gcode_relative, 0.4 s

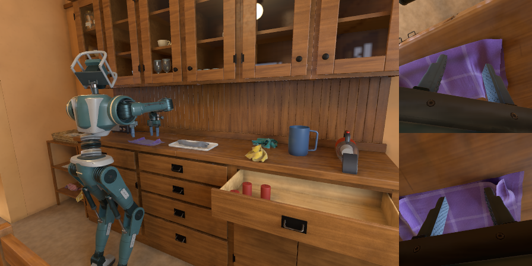R 492 -48 241, 0 0 -100, -4 -100 0, 56. L 374 80 249, 1 0 -100, 59 81 0, 56. Base. Camera -851 -1266 599, 85 50 -20, 50 -87 -3

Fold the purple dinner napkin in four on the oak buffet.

T1 G91 G1 X0.4 Y10.4 Z-1.7
T2 G91 G1 X-7.5 Y-11.0 Z-2.7 A-0.1 B0.0 C15.8 S55.6
